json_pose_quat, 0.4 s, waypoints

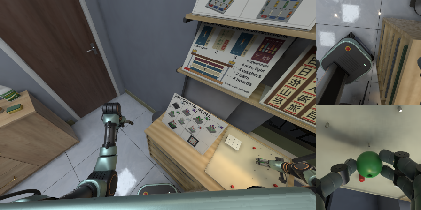R 277 -716 833, 42 -8 -91, 17 99 0, 28, tips 0 -23 146, 12 22 147, -12 23 147. L 475 212 966, 0 0 -100, 73 -68 0, 126, tips 0 75 145, 12 -74 147, -12 -74 147. Base. Camera 130 -6 1619, 65 -3 -76, -4 -100 0
{"right": {"position": [0.277, -0.716, 0.833], "rotation": [0.216, 0.084, 0.972, -0.021], "gripper": 0.028, "thumb": [0.000, -0.023, 0.146], "index": [0.012, 0.022, 0.147], "middle": [-0.012, 0.023, 0.147]}, "left": {"position": [0.475, 0.212, 0.966], "rotation": [0.000, 0.917, 0.398, -0.002], "gripper": 0.126, "thumb": [0.000, 0.075, 0.145], "index": [0.012, -0.074, 0.147], "middle": [-0.012, -0.074, 0.147]}, "base": [0.000, 0.000, 0.000]}

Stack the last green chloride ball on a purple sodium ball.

{"right": {"position": [0.326, -0.689, 0.869], "rotation": [0.216, 0.085, 0.973, -0.018], "gripper": 0.013, "thumb": [0.000, -0.017, 0.144], "index": [0.012, 0.017, 0.146], "middle": [-0.012, 0.018, 0.146]}, "left": {"position": [0.474, 0.212, 0.966]}, "base": [0.000, 0.001, 0.001]}
